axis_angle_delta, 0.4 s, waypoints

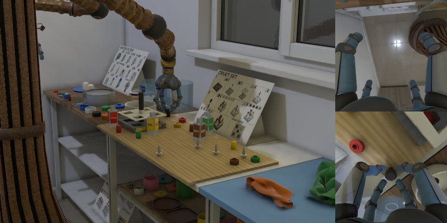R 703 132 61, -1 0 -100, 1 100 0, 48, tips 0 -34 178, 34 0 179, 0 34 179, -33 0 178. L 111 655 309, 0 0 -100, 66 -75 0, 195, tips 0 110 179, 110 0 179, 0 -110 179, -110 0 179. Base. Camera -548 -2062 698, 48 84 -25, 87 -49 0

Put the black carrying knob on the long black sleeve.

right position: 0.1 0.1 -0.8; rotation: 0.12 -0.97 -0.20 0.3; gripper: 4.8; thumb: 0.0 0.0 0.0; index: -0.1 0.0 0.0; middle: 0.0 0.0 -0.1; ring: 0.0 0.0 0.0
left position: 0.0 0.0 0.0
base: 0.0 0.0 0.0
